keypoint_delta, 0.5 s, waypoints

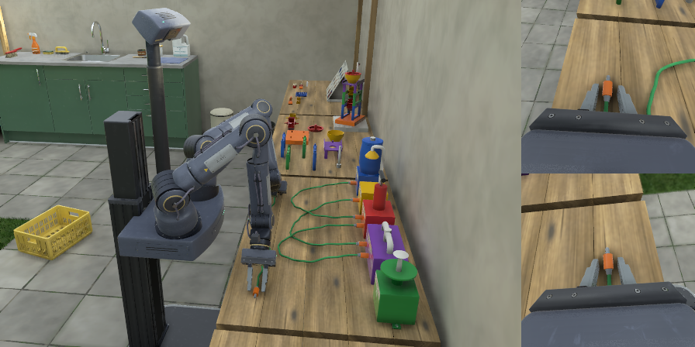R -13 926 1217, -8 74 -67, -99 0 12, 34. L 72 926 1925, 12 66 74, 99 0 -16, 34. Base. Camera 944, 0 40 92, 100 0 0

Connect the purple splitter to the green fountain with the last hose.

R500500501467498503535498495 L499499500466499505533499494 B500500500
